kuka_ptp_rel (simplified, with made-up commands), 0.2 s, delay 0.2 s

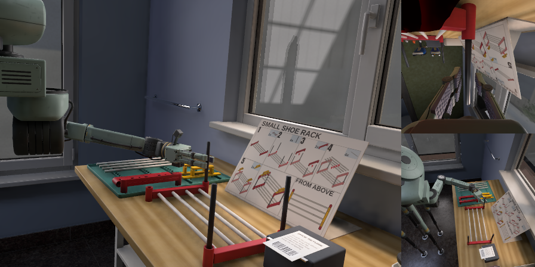R joints -81 84 102 105 -1 45 104, 735 -4 919, 35 -94 0, 94 35 0, 30. Torso joints 615. Base. Camera 94 -875 1200, 57 81 -18, 82 -56 7

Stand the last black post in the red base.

PTP_REL {A1 0.01, A2 1.83, A3 -0.92, A4 -3.75, A5 2.49, A6 7.16, A7 1.05}
GRIP(19.5)
